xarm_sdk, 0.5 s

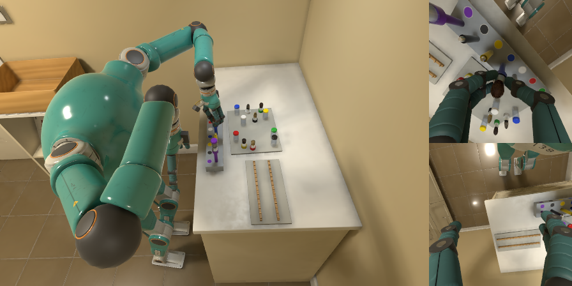R 278 -142 1078, 0 0 -100, 0 100 0, 126, tips 0 -75 146, 12 74 147, -12 74 147. L 337 192 930, 9 -3 -100, -73 68 -9, 9, tips 0 14 145, 12 -12 146, -12 -13 146. Base. Camera 468 -575 1670, -12 65 -75, 99 10 -7
right.set_servo_cartesian([277.6, -142.3, 1078.1, -179.9, -0.2, -180.0])
right.set_gripper_position(850)
right.move_thumb(0.0, -74.9, 145.6)
right.move_index(11.5, 73.6, 146.7)
right.move_middle(-11.5, 73.6, 146.7)
left.set_servo_cartesian([336.9, 192.1, 929.7, -175.0, 2.0, -132.5])
left.set_gripper_position(62)
left.move_thumb(0.0, 14.1, 144.7)
left.move_index(11.5, -11.7, 146.0)
left.move_middle(-11.5, -12.8, 146.5)
base.move(0.0, 0.0, 0.0)

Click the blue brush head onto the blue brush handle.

right.set_servo_cartesian([278.1, -142.3, 1078.6, -179.9, -0.2, -180.0])
left.set_servo_cartesian([336.7, 192.5, 911.1, -175.2, 1.8, -132.5])
left.set_gripper_position(0)
left.move_thumb(0.0, -2.5, 137.2)
left.move_index(11.5, -0.3, 141.4)
left.move_middle(-11.5, 3.0, 140.5)
base.move(-0.1, -0.2, 0.0)
